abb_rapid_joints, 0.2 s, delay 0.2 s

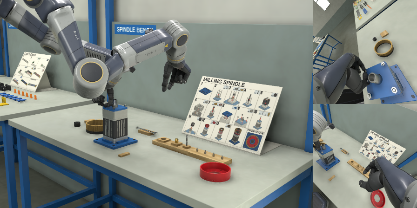R joints 77 40 -56 88 68 -84 -21, 464 -349 1153, -8 33 -94, 96 26 1, 12, tips 15 28 125, 15 66 125, 6 44 74, -10 40 66, -21 39 60. L joints -15 57 -76 40 43 -107 155, 474 31 1009, 0 0 -100, 18 -98 0, 0, tips 18 -36 105, 19 -56 107, 6 -43 71, -10 -40 63, -21 -39 57. Torso joints 843. Base. Camera -478 -1222 1382, 70 68 -22, 70 -71 1
T_ROB_R: MoveAbsJ [77.4,39.9,-55.5,88.2,67.6,-84.2,-20.6], vmax, fine, tool0;
T_ROB_R: g_MoveTo 11.6;
T_ROB_R: Set_thumb [15.0,28.3,124.6];
T_ROB_R: Set_index [15.3,66.1,125.1];
T_ROB_R: Set_middle [6.4,43.9,74.5];
T_ROB_R: Set_ring [-9.6,39.9,65.7];
T_ROB_R: Set_little [-21.5,39.2,59.5];
T_ROB_L: MoveAbsJ [-14.6,56.6,-75.8,40.0,42.6,-106.7,155.4], vmax, fine, tool0;
T_ROB_L: g_MoveTo 0.0;
T_ROB_L: Set_thumb [18.0,-36.1,104.9];
T_ROB_L: Set_index [18.6,-56.5,107.2];
T_ROB_L: Set_middle [6.0,-43.5,70.7];
T_ROB_L: Set_ring [-10.1,-40.2,62.7];
T_ROB_L: Set_little [-20.8,-39.1,56.8];
Set_torso [842.8];
Set_base [0.0,0.0,0.0];

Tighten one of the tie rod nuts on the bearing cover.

T_ROB_R: MoveAbsJ [77.3,40.0,-55.5,88.0,67.7,-84.1,-20.6], vmax, fine, tool0;
T_ROB_R: g_MoveTo 11.1;
T_ROB_R: Set_thumb [15.0,28.5,124.7];
T_ROB_R: Set_index [15.2,65.8,125.0];
T_ROB_R: Set_middle [6.4,44.0,74.7];
T_ROB_R: Set_ring [-9.6,39.8,65.7];
T_ROB_R: Set_little [-20.9,39.1,59.2];
T_ROB_L: MoveAbsJ [-14.7,56.9,-75.8,39.4,42.5,-106.5,154.9], vmax, fine, tool0;
T_ROB_L: Set_thumb [18.0,-38.1,104.0];
T_ROB_L: Set_index [19.6,-53.5,105.2];
T_ROB_L: Set_middle [6.0,-43.5,65.6];
T_ROB_L: Set_ring [-10.0,-40.3,58.6];
T_ROB_L: Set_little [-20.8,-39.7,53.8];
